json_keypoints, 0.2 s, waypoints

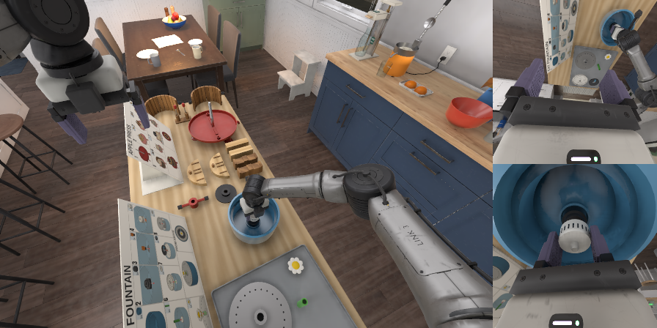R 563 -199 946, 0 0 -100, 0 -100 0, 48. L 588 78 1459, 0 0 -100, 0 -100 0, 94. Base. Camera 231 -29 1699, 59 -24 -77, -38 -92 0
{"right": {"points": [562.8, -198.9, 1066.5, 563.2, -165.2, 946.4, 563.1, -233.0, 946.5]}, "left": {"points": [588.0, 77.5, 1578.8, 588.0, 20.5, 1458.8, 587.9, 134.5, 1458.8]}, "base": [0.0, 0.0, 0.000]}

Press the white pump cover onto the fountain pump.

{"right": {"points": [561.7, -198.3, 1051.5, 562.3, -171.0, 931.4, 562.1, -226.4, 931.6]}, "left": {"points": [587.8, 77.8, 1578.2, 587.8, 20.8, 1458.1, 587.7, 134.8, 1458.2]}, "base": [-0.1, 0.0, 0.000]}
